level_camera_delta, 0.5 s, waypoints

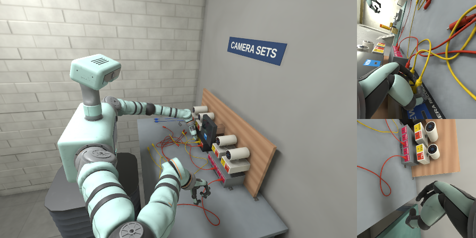R 125 587 410, 31 88 -37, 77 0 64, 11, tips 14 22 91, 15 56 92, 6 36 62. L 169 746 1035, 40 91 9, -21 0 98, 2, tips 17 -28 90, 15 -47 91, 5 -38 53. Base. Camera 779, 2 48 87, 100 -5 0

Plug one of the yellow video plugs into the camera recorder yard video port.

R500500500500500500501t500500500i500500500m500500500 L511500504500500500498t500485492i503515490m500501499
